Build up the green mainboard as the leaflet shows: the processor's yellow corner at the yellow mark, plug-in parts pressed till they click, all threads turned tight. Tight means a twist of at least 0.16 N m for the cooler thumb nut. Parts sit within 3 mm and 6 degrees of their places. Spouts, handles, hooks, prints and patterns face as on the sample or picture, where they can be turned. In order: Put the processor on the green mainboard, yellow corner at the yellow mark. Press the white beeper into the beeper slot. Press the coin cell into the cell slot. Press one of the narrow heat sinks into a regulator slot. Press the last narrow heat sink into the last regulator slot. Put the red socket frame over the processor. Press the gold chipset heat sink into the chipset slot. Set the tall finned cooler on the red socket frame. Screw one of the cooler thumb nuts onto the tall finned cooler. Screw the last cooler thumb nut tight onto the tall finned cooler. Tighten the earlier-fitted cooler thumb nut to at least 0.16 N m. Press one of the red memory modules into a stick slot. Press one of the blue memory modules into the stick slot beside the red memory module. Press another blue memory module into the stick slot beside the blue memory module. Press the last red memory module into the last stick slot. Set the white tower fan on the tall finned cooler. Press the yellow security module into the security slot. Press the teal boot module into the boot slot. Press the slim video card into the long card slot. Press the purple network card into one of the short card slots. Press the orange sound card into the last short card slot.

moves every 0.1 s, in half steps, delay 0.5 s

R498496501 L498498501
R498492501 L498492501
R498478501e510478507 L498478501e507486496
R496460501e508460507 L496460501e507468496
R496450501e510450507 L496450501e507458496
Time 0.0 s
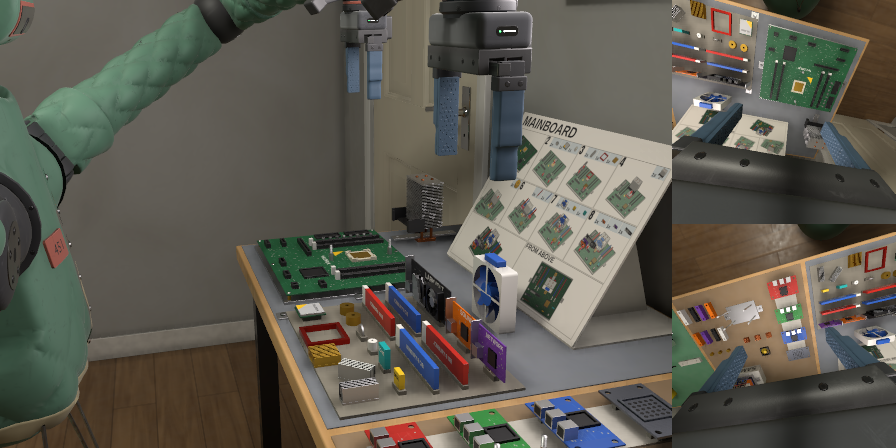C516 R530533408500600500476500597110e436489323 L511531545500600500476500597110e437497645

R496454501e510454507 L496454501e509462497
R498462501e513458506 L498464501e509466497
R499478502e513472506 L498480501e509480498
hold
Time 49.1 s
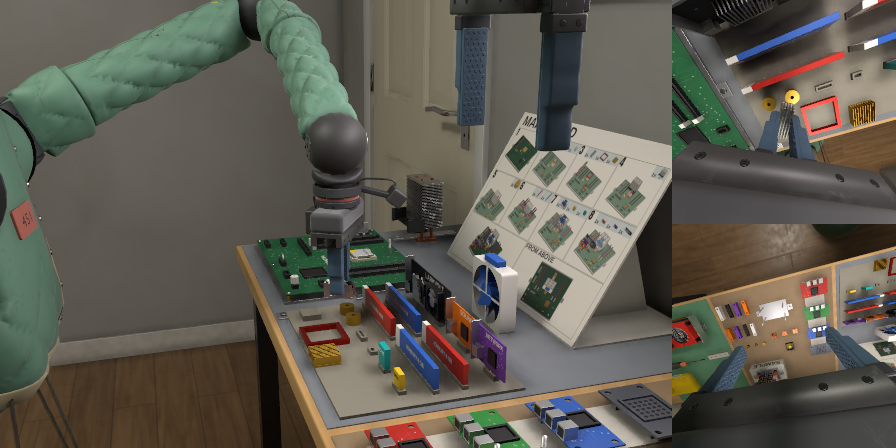C516 R530522378500600500474500597110e425493312 L499598500500600500471500404015e462495609

L492488611500480500500e431510572
L491488613502480501500e432514569
L491488608502480501500e432514562
L492490611502480501500e428514561
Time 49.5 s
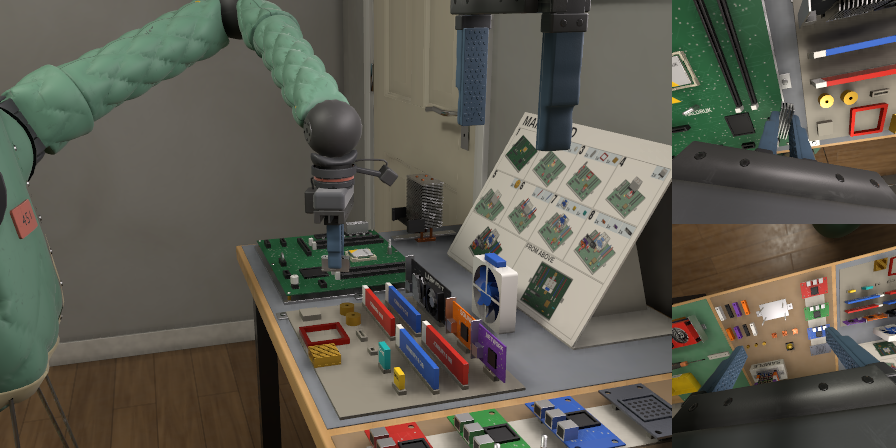C516 R530522378500600500474500597110e425494311 L498596523500600500486500401015e449495627

L493490609500482500500e430518555
L491488613500482500500e429522553
L491490613500484500500e428522548
L492492611500484500500
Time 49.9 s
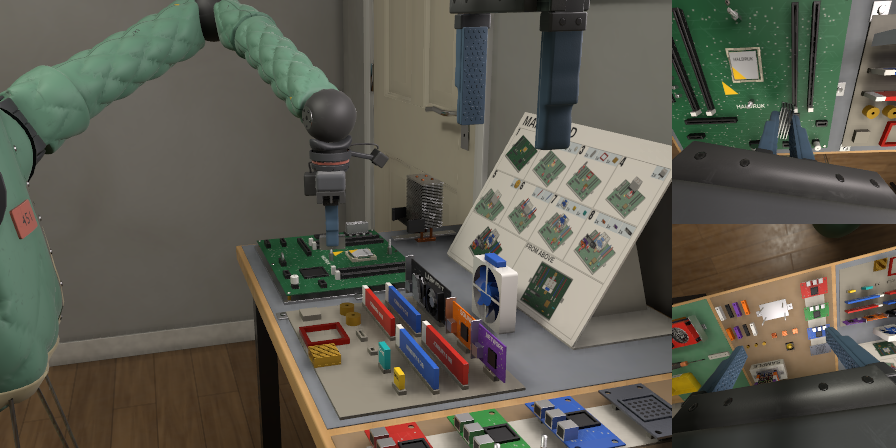C516 R530521378500600500474500597110e425494311 L497594546500600500501500400015e433496644

L492504604502486501500
L492516598502488501500e450546539
L495530570503490499500e468558534
L497536537
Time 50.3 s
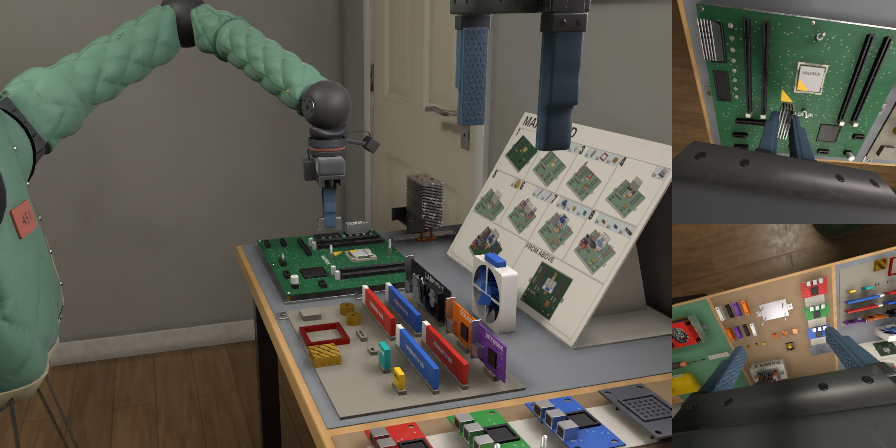C516 R530522378500600500474500597110e425494311 L495592569500600499515499401015e415499657

L498524514500498500500
hold
hold
hold
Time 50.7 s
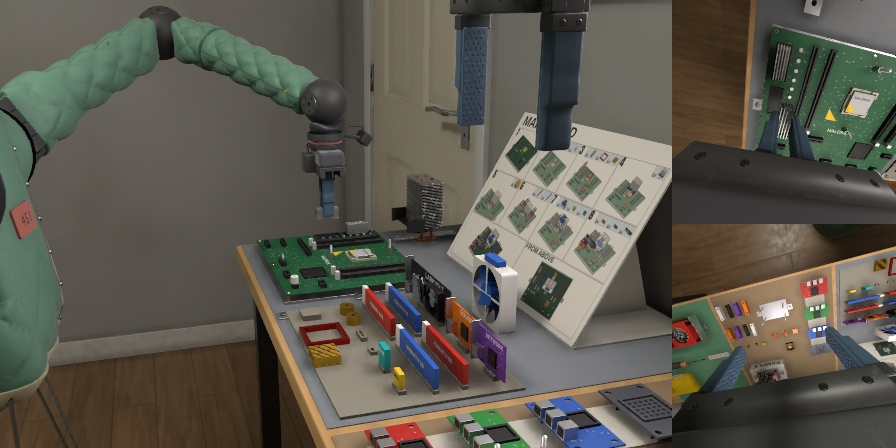C516 R530522377500600500474500597110e425494311 L494594590500600500524500403015e400506667

L498506499
L498514499
L498518499
L498516499
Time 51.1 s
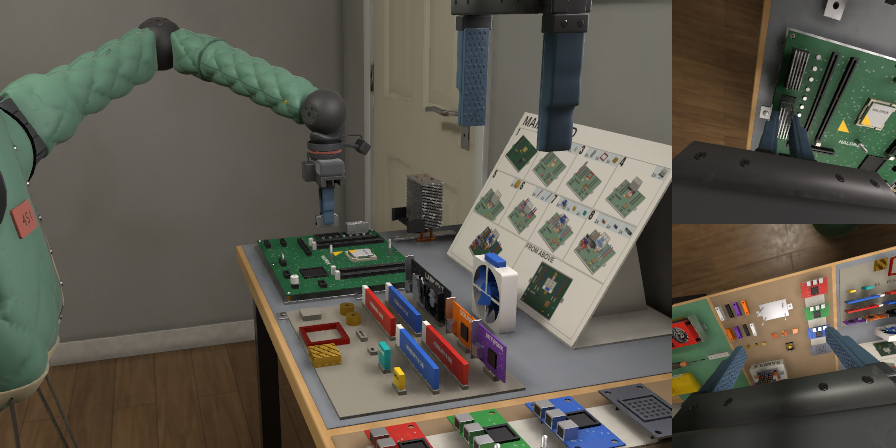C516 R530522378500600500474500597110e425494311 L494599593500600500526500403015e398512669

L497518501
L497520501
L496526501
L496538501
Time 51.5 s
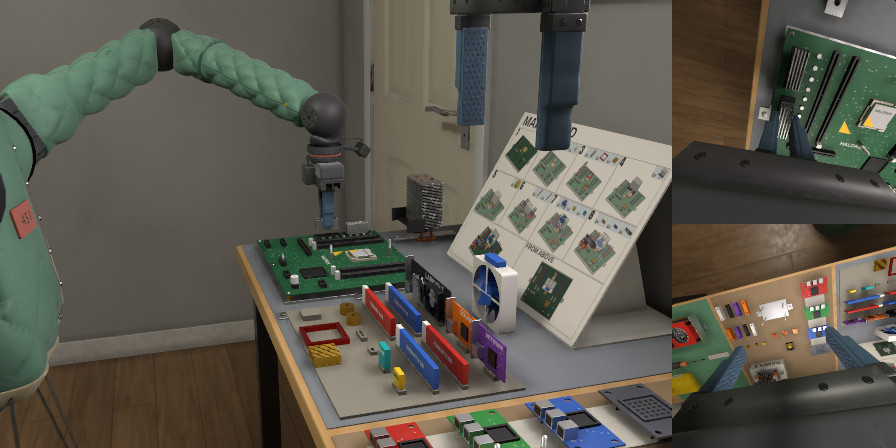C516 R530522378500600500474500597110e425494311 L494601593500600500526500403015e398513669

L496540501
L496536501
L496524501
L496510501e508500496
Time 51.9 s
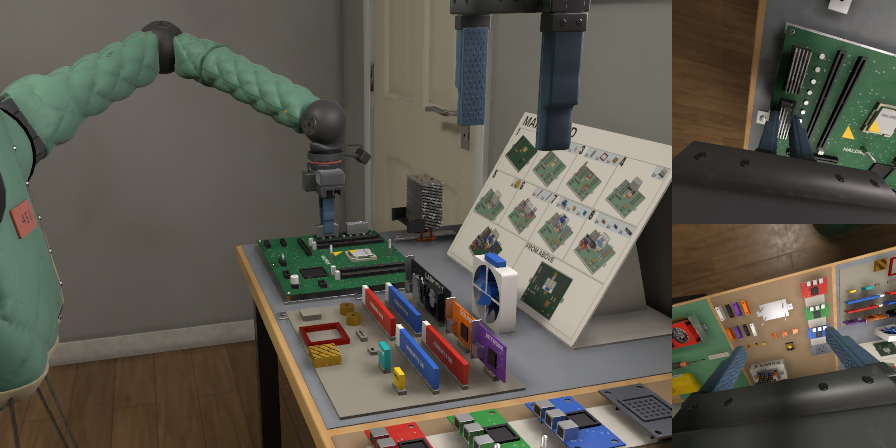C516 R530521377500600500474500597110e425494311 L494604593500600500526500403015e399514669

L496504501
L496500499
hold
hold
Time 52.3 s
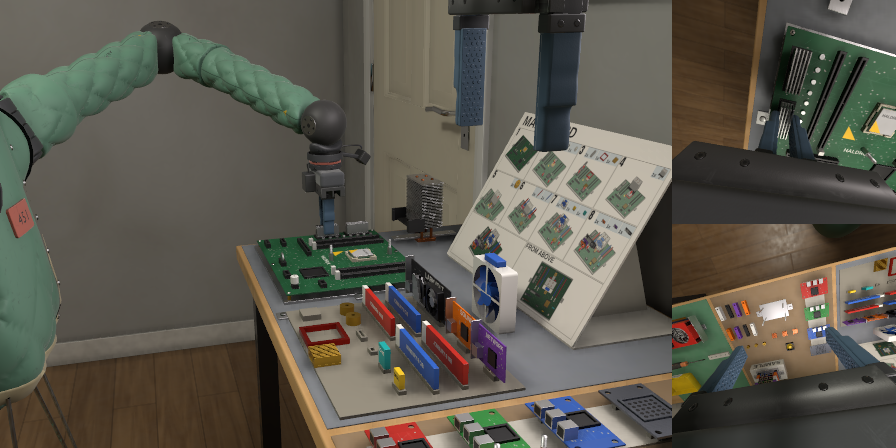C516 R530522377500600500474500597110e426493312 L494604593501600500526500403015e400515669

hold
hold
L497498501500500500500
hold
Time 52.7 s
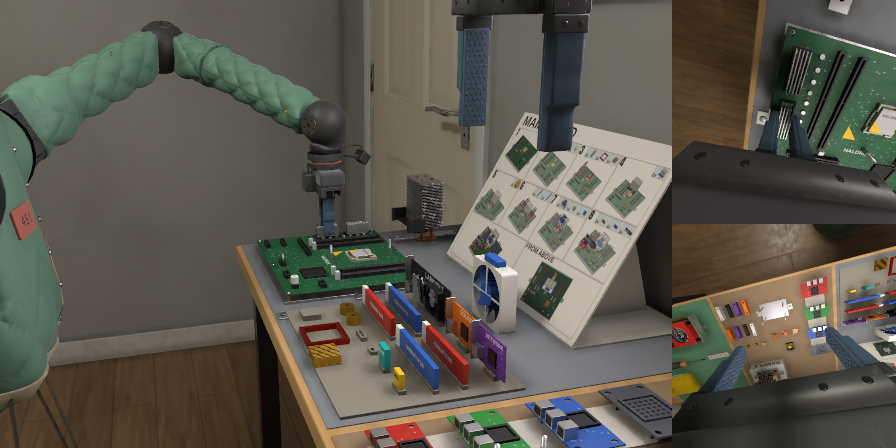C516 R530522378500600500474500597110e426494312 L494604593501600500526500403015e399514669

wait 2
L497498501500500500540
L497498501500500500540
L497498501500500500540
L497498501500500500540
L497498501500500500530
hold
L498496499
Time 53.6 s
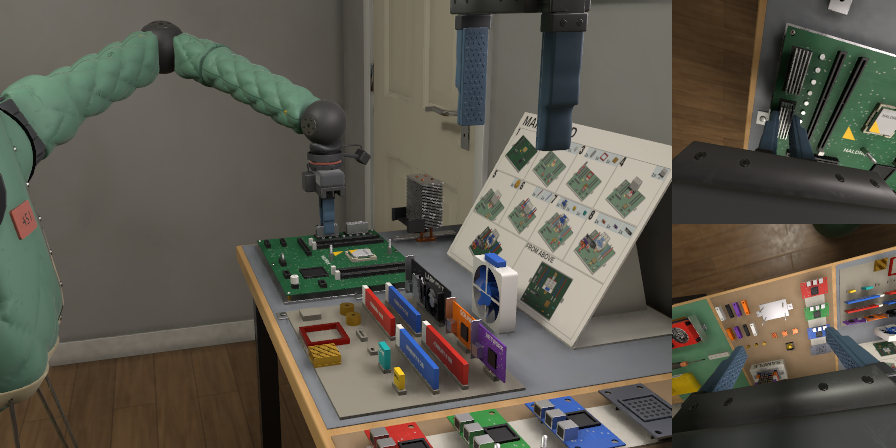C516 R530522378500600500474500597110e425494311 L494604593501600500526500403015e399514669

L497480497
L496458492
L496454465
L497464430e549472472
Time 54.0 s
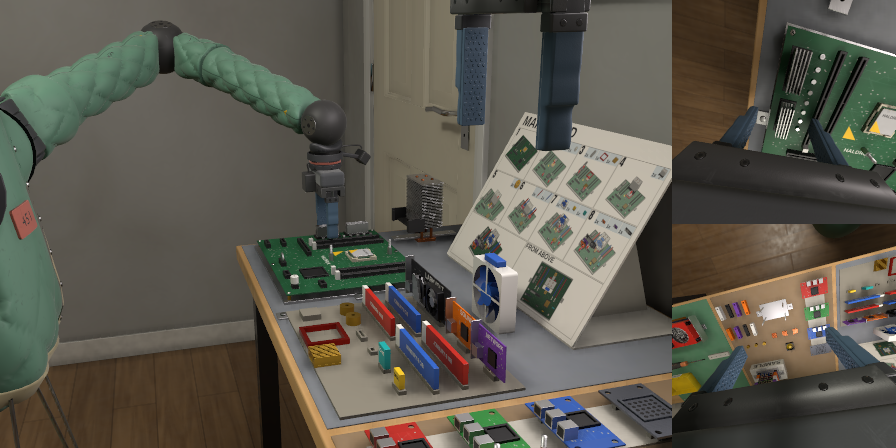C516 R530522378500600500474500597110e425494311 L494604593501600500526500403072e399514669

L497482403e572468460
L499494391e582472455
L498500386e590478447
L497502386e592482443
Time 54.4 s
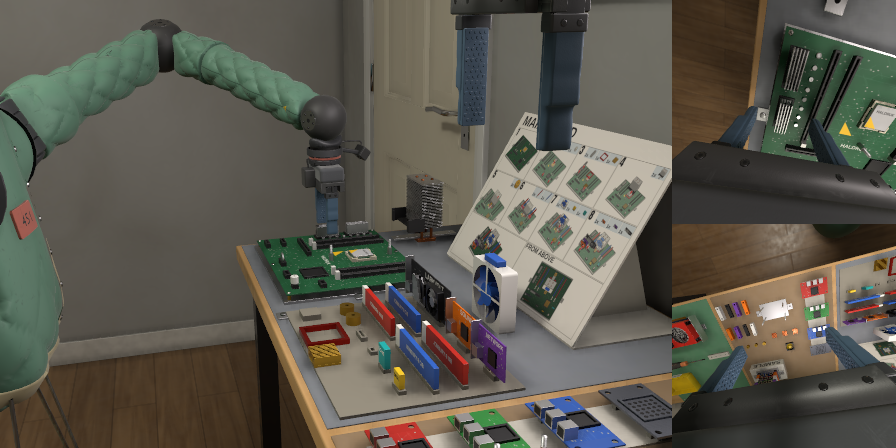C516 R530522378500600500474500597110e425494311 L494600592500600500526500403072e399513669

L497500390e588482440
L498500388e589478432
L498500388e588482427
L498500388e587488425
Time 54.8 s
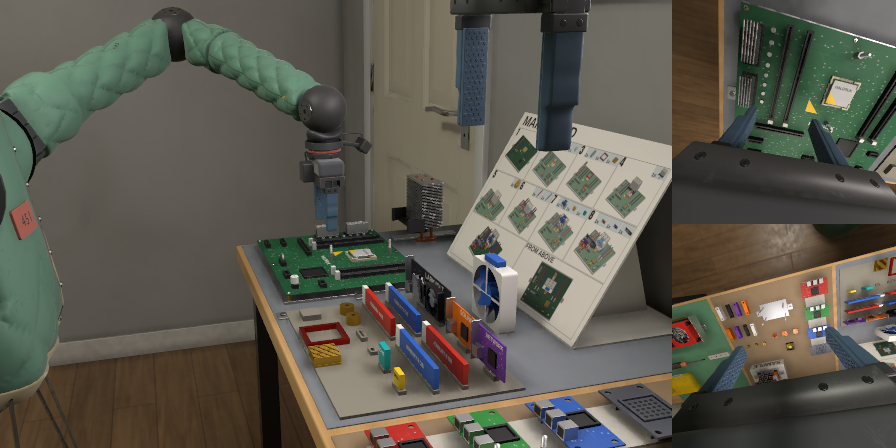C516 R530522377500600500474500597110e425494311 L494595574501600501526500403072e410506662

L497500390e584490422
L496502387e584492415
L497500386e581494410
L498500386e578496407
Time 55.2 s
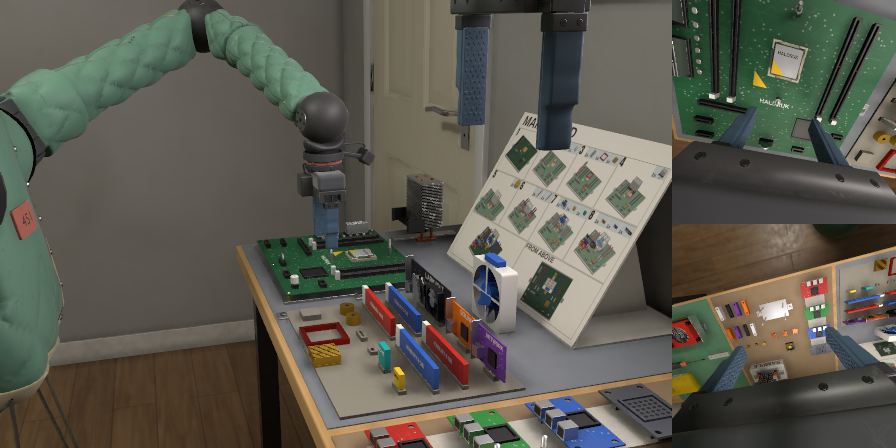C516 R530522378500600500474500597110e425494312 L494596550500600501526501403072e428501650

L500500389e572496405
L497500390e568500404
L497500390e564504403
L497500392e559508401
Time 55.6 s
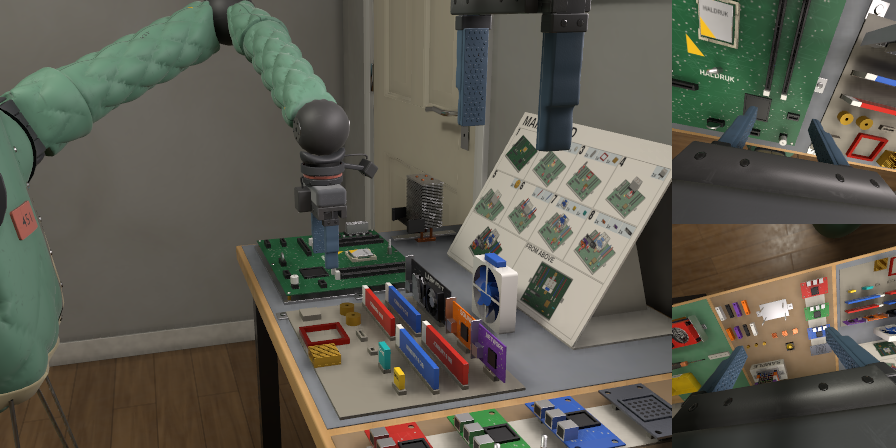C516 R530522377500600500474500597110e425494312 L494597526500600501526501403072e444497633

L498506409e550514415
L497512436498502499500e537514436
L498510468
L497504489
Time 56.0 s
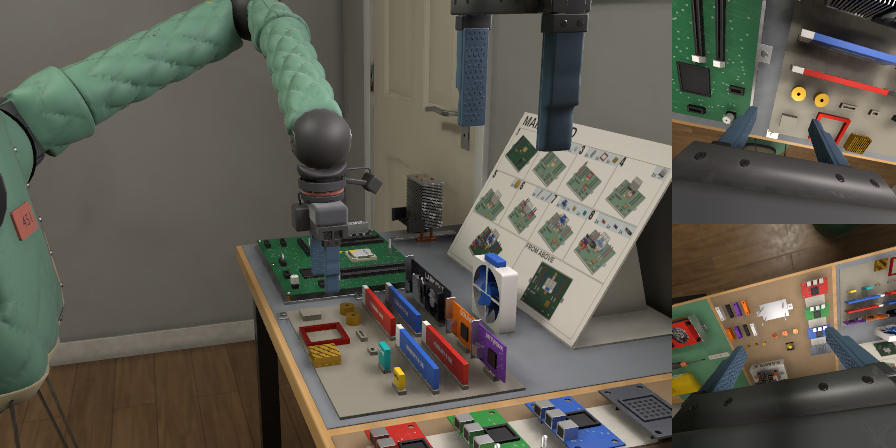C516 R530522377500600500474500597110e425494312 L494597502500600501526501403072e459495614

hold
hold
L497516501
L496536501
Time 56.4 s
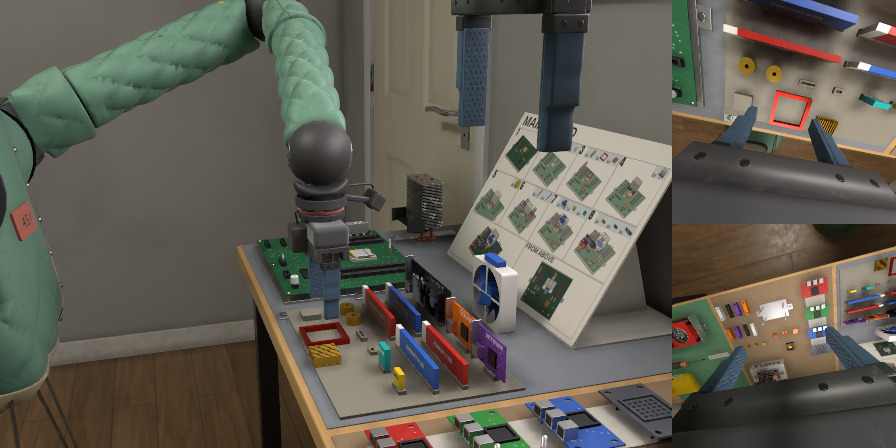C516 R530522377500600500474500597110e425493312 L494599483500600501526501403072e468496597

L496544501
L497534501
L497518503
hold
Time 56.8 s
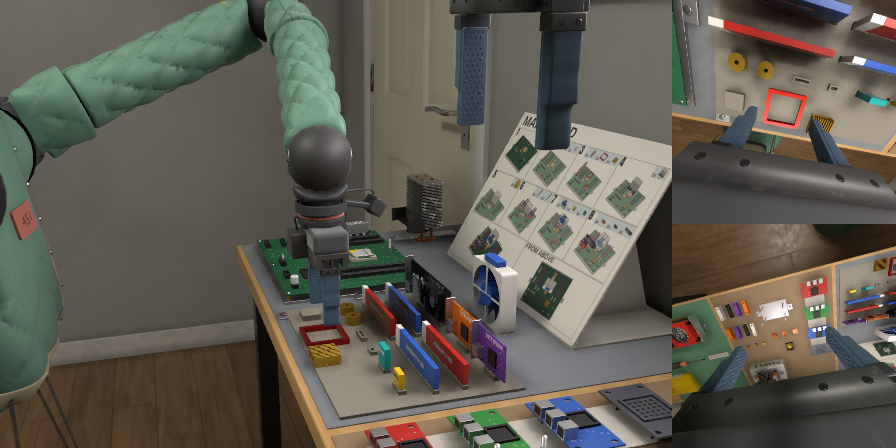C516 R530521378500600500474500597110e425493312 L494600481500600500525500403072e469496595

L497498501
hold
hold
hold
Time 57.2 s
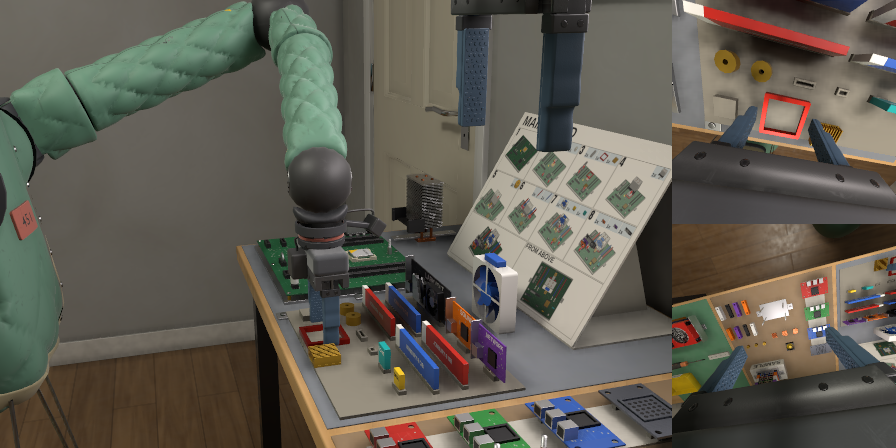C516 R530522377500600500474500597110e425493312 L494608481500600500525500403072e472500594

L497496501500500500460
L497496501500500500460
L497496501500500500460
L497498501500500500460
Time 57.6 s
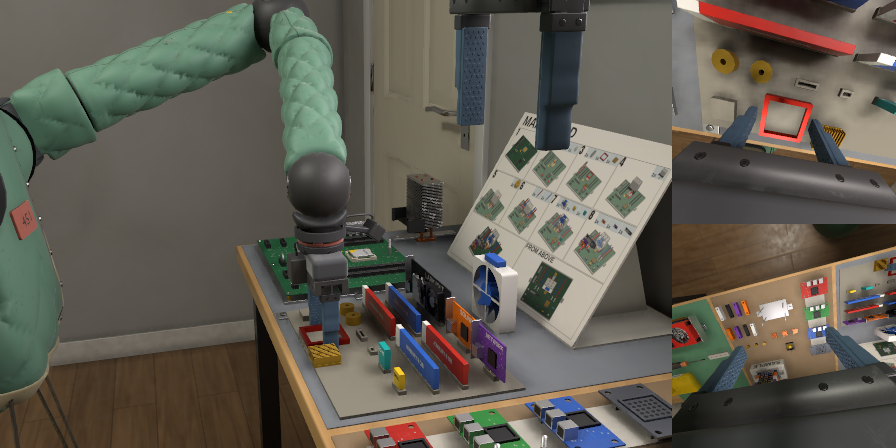C516 R530522377500600500474500597110e425493312 L493609481500600500525500403072e472501594

L497498501500500500490
L497498501500500500490
L497484501500500500490
L499462504
L503446524
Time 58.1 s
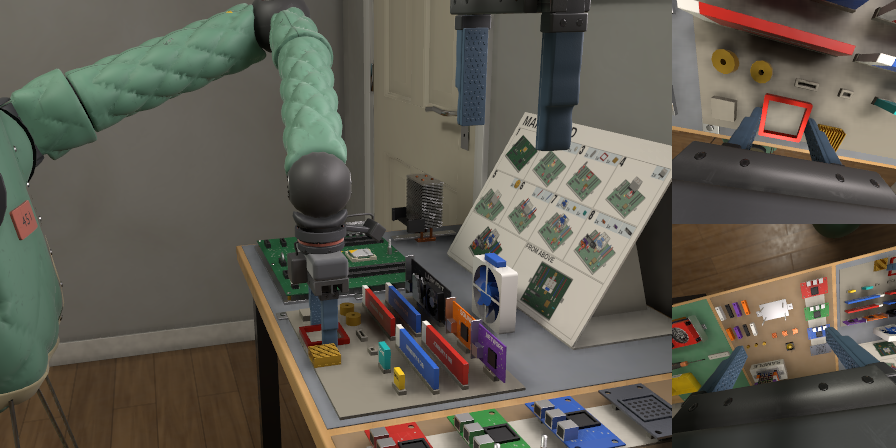C516 R530522378500600500474500597110e425493312 L493609481500600500525500403059e472501594

L509446557
L514458586e460490573
L516478602e458502579
L519492605e458510579
L519498605500498500500e459516575
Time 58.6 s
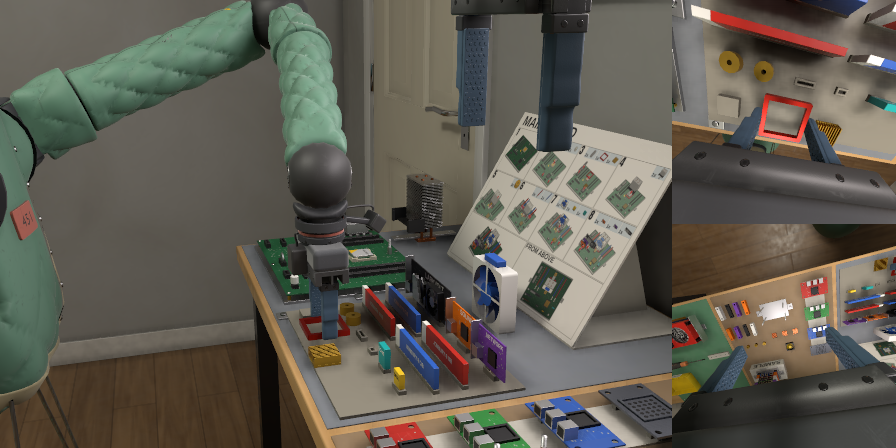C516 R530522377500600500474500597110e425493312 L494604482500600500525500403059e471499595

L520498607e455518576
L519498607e454520571
L519500607e453520567
L519498605
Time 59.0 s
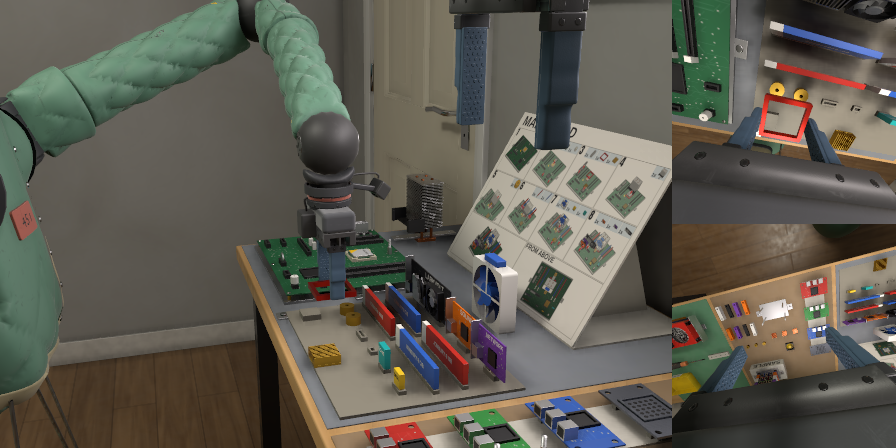C516 R530521378500600500474500597110e425493312 L497598499500600500525500403059e462496610

L519498607
L519500607
L519500605e455520551
L520498603e456516545
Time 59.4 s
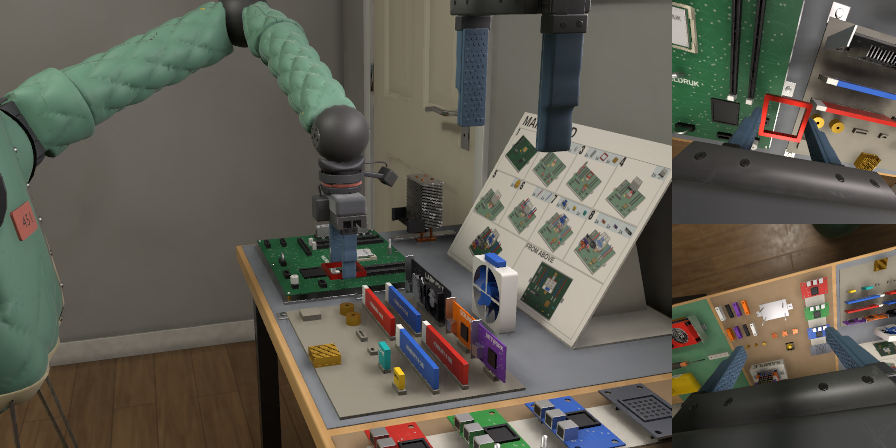C516 R530522377500600500474500597110e425494312 L502598521500600500526500403059e451499627

L514502586e466518535
L508510559
L506512535
hold
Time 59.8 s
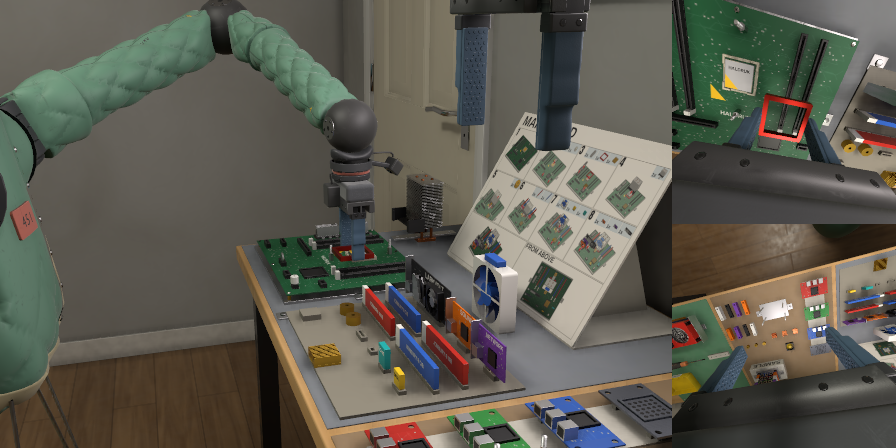C516 R530522378500600500474500597110e425494311 L506598544500600500526500403059e439503641

L499498504
L497496501
hold
L497504501
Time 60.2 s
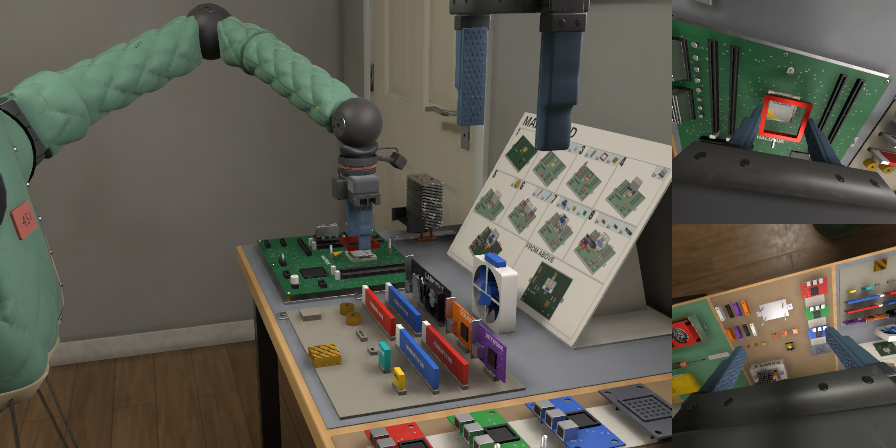C516 R530522378500600500474500597110e425494311 L509600559500600500526500403059e430506650

L497514501
L498518499
L498516499
L497512501
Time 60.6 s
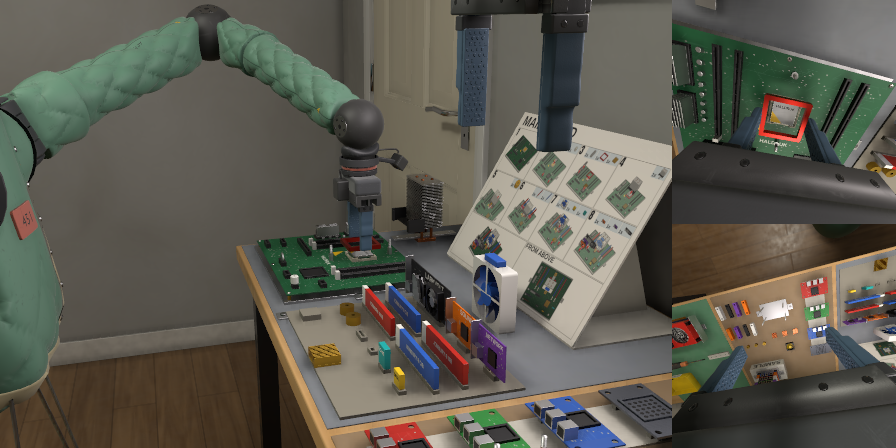C516 R530522377500600500474500597110e425494311 L509600560500600500526500403059e429506651

L497510501
L497506501
L497504501
L497502501
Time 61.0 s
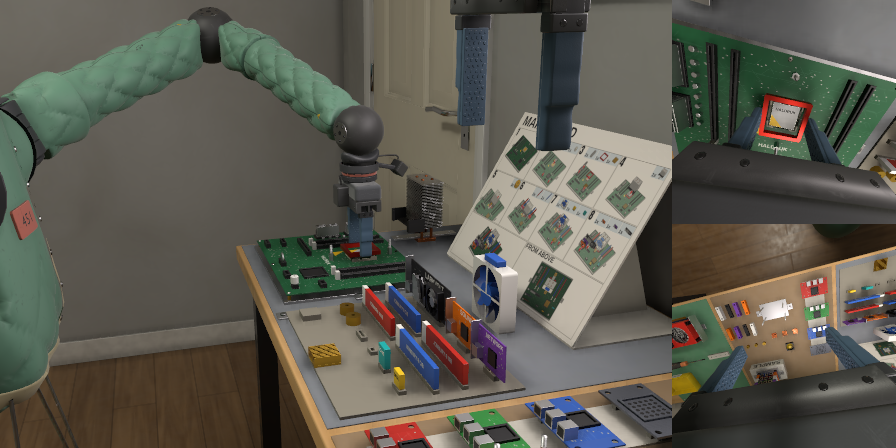C516 R530522378500600500474500597110e425494311 L509603560500600500526500403059e430508651

hold
hold
L497498501
hold
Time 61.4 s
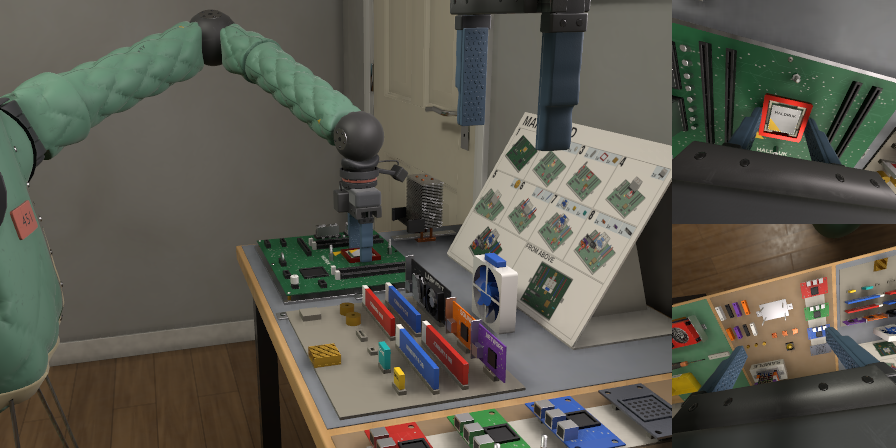C516 R530522378500600500474500597110e425494311 L509606560500600500526500403059e431509651

hold
hold
L497498501500500500511
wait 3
L498488499
L497466495
L494446479
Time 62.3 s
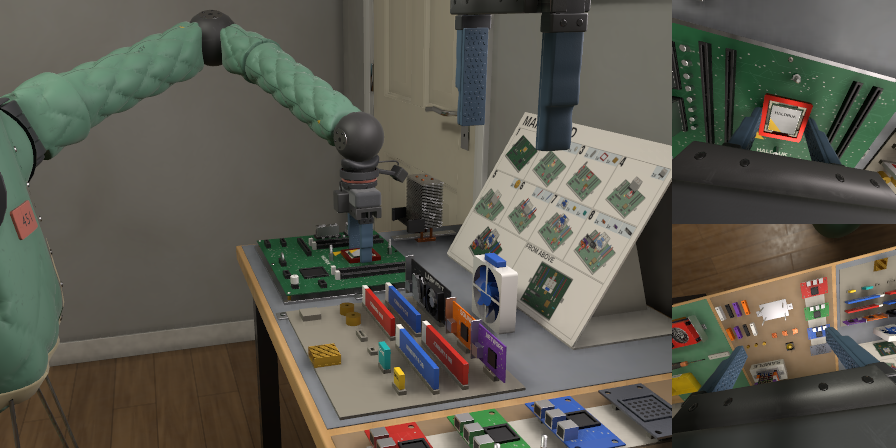C516 R530522378500600500474500597110e425494311 L509606560500600500526500403059e431509651

L489438448
L486448418e542466453
L482466398500502500500e557470438
L482486391e565480433
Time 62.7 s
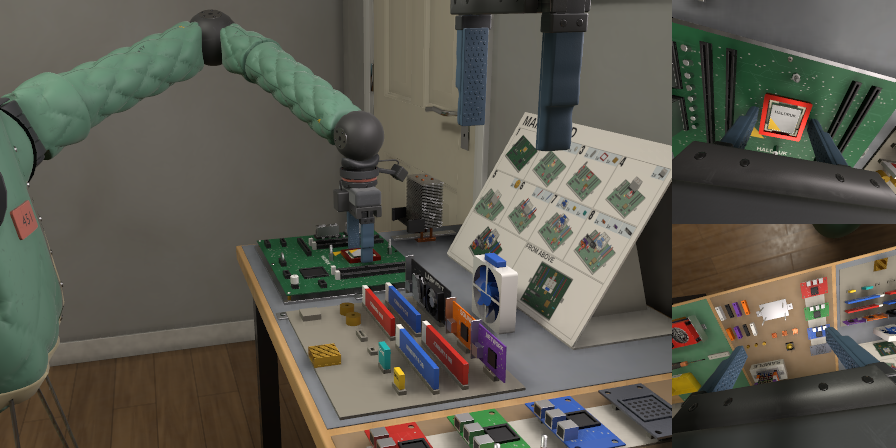C516 R530522378500600500474500597110e425494311 L509605560500600500526500403070e431509651

L481498393e566488431
L480502391e570490426
L480502391e569494423
L480502391e566496418
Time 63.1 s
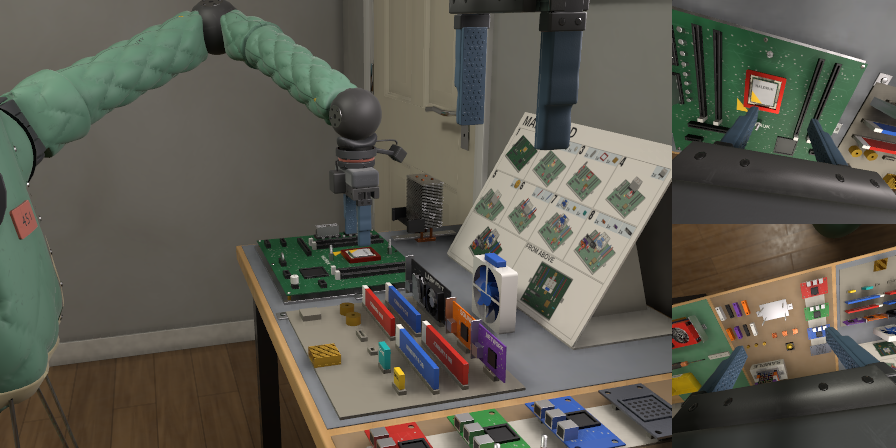C516 R530521377500600500474500597110e425494311 L507594547500600500526500403070e434503646

L480504393498502499500e563498415
L482504393
L482502393
L480504393
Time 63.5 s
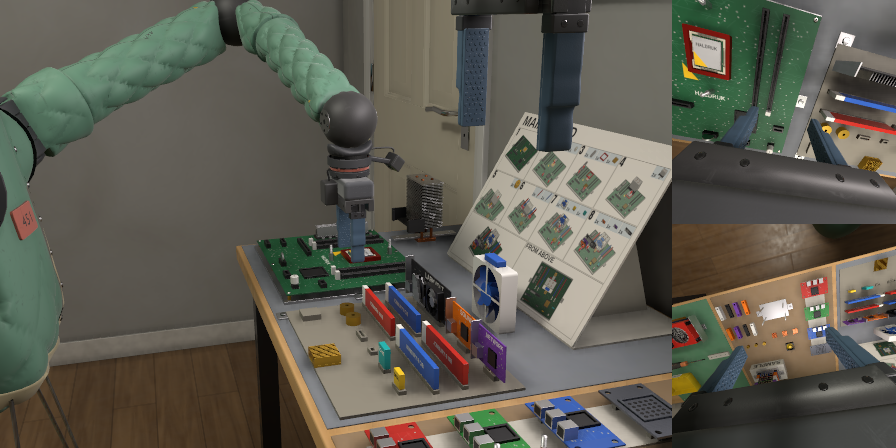C516 R530522378500600500474500597110e425494312 L504594524500600500525500403070e446498632

L480504393
L480504391500502500500e550504396
L481502393e546504395
L482504400e539508403
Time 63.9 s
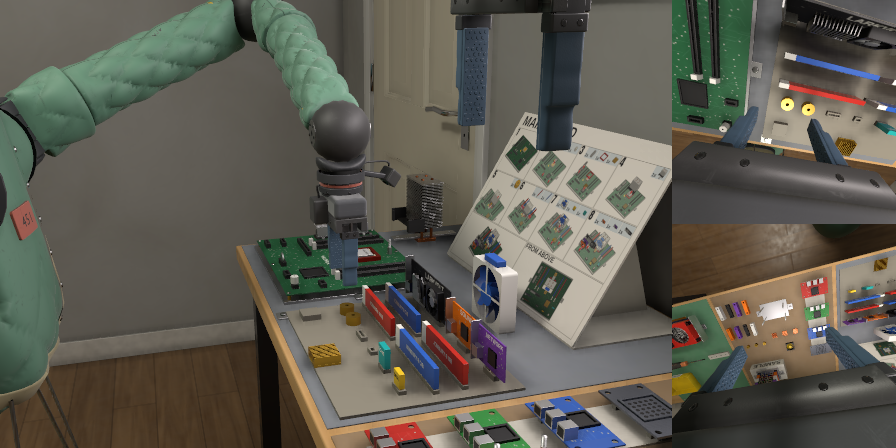C516 R530522377500600500474500597110e425494312 L500595501500600500525500403070e458496615

L486510424
L489514455
L495506482
hold
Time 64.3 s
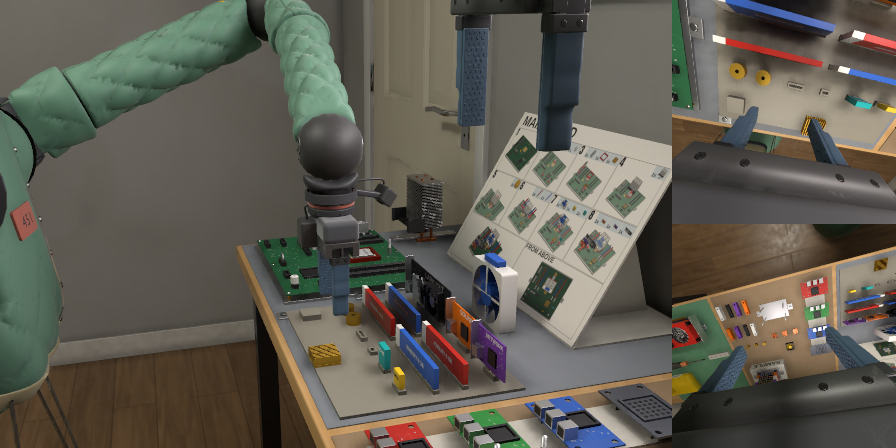C516 R530522378500600500474500597110e425494312 L497596478500600500524500403070e469495595

L497498501
hold
hold
L497512503500500500479
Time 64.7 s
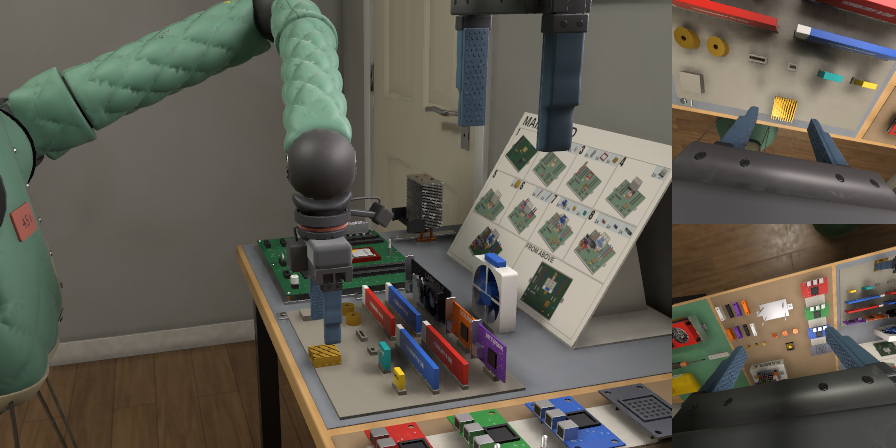C516 R530522377500600500474500597110e425493312 L494599464500600500524500403070e474496580

L494524506
L494530506
L497526503
L497522501
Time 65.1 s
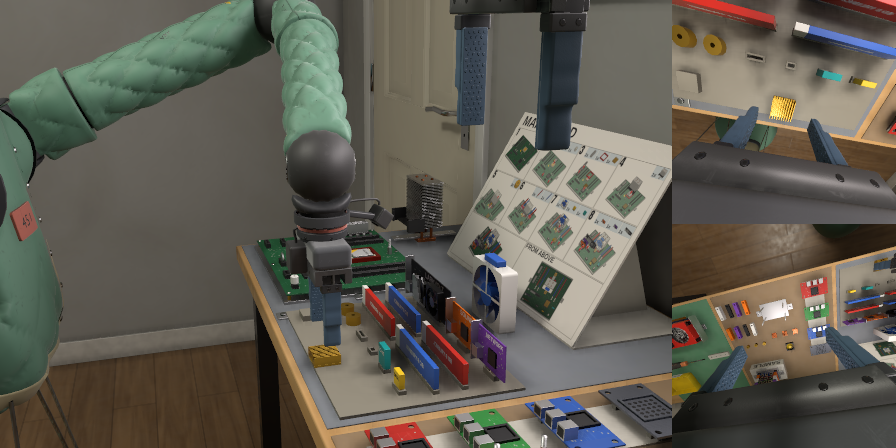C516 R530522378500600500474500597110e425493312 L494599463500600500524500403070e475496579

L497520501
L497512501
hold
hold
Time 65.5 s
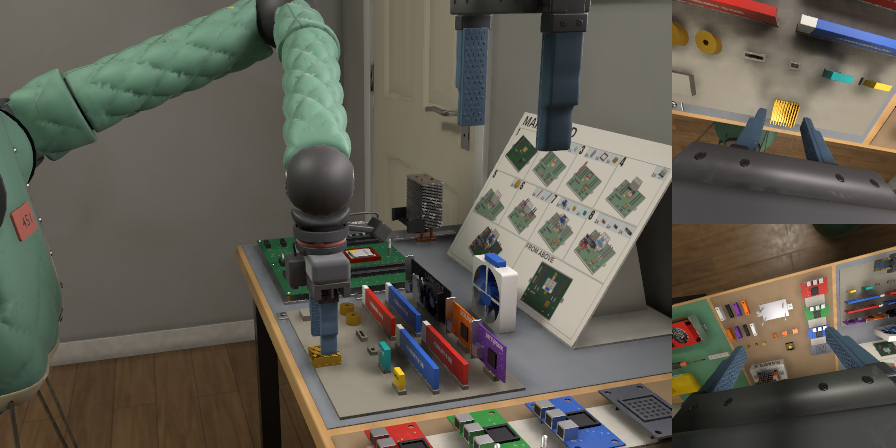C516 R530522378500600500474500597110e425493312 L494604464500600500524500403049e476498579

hold
L497496501500500500460
L497496501500500500460
L497498501500500500460
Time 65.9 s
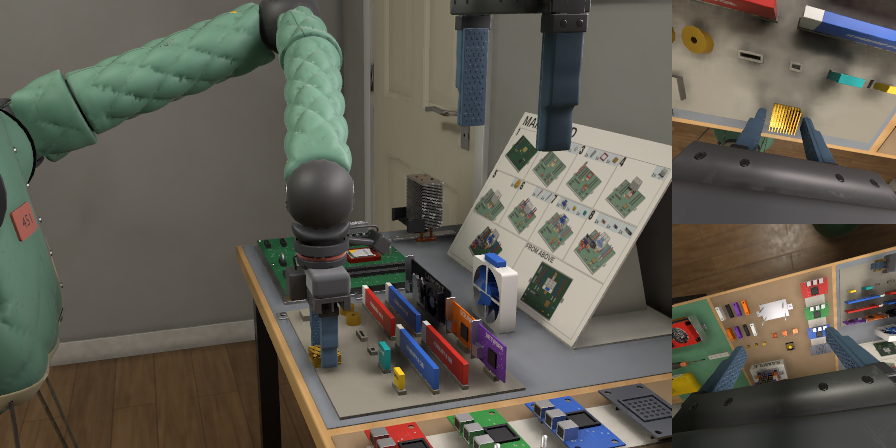C516 R530522377500600500474500597110e425493312 L494608464500600500524500403049e477501578

L497498501500500500460
L497498501500500500490
L497498501500500500490
L499488504498500499490
L498470508
L497460530
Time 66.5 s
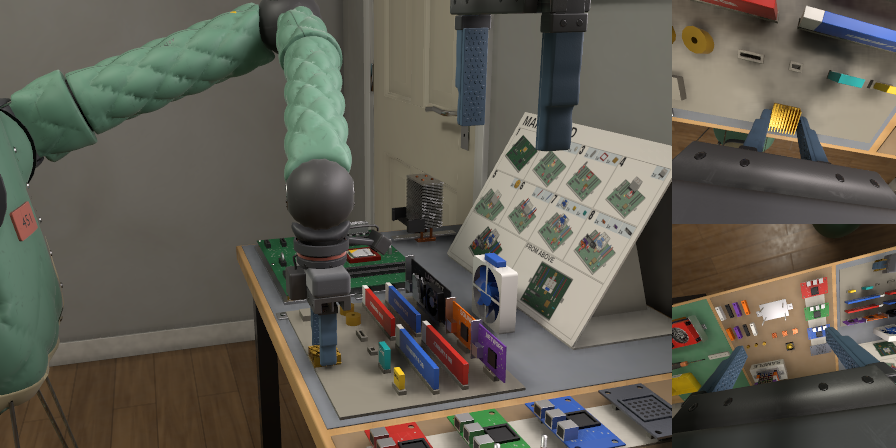C516 R530522378500600500474500597110e425493312 L494608464500600500524500403035e477501578

L491468567
L490478598e468488582
L489484612
L491484615502498501500
L491486615
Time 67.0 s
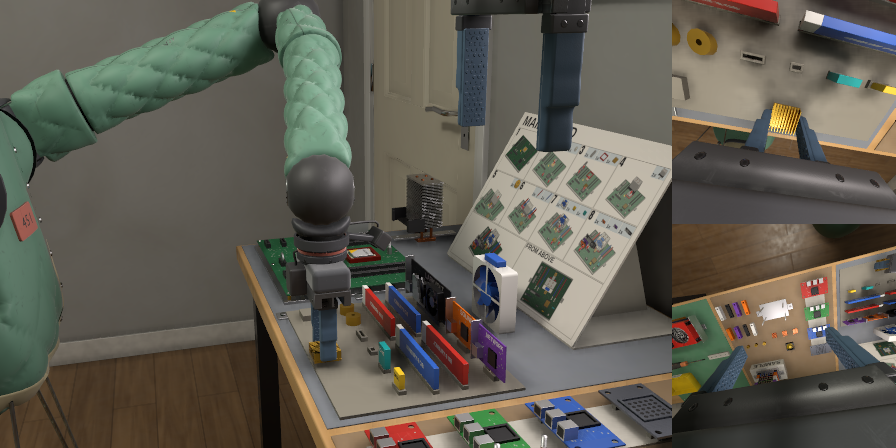C516 R530522377500600500474500597110e425493312 L494606465500600499524499403035e476500580

L491484615
L488486616e440502596
L488484616e435502591
L489484614500498500500e432506588
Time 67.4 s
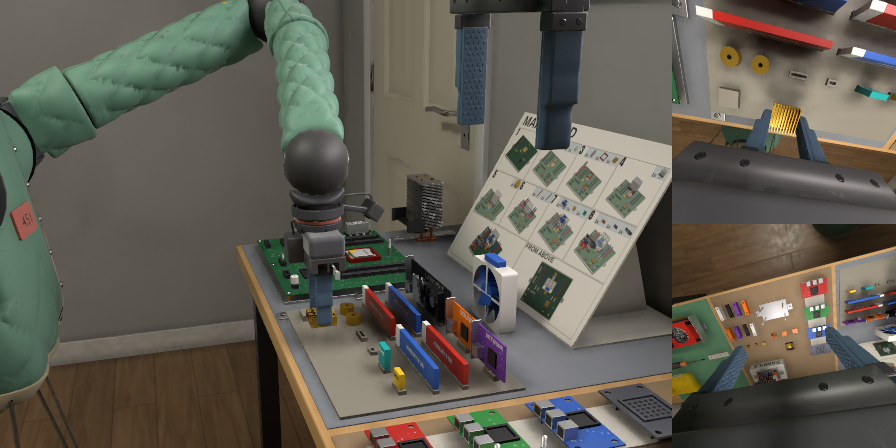C516 R530521378500600500474500597110e425493312 L493601482500600499524499403035e468496597

L491486615
L489490612
L491502596
L493520563
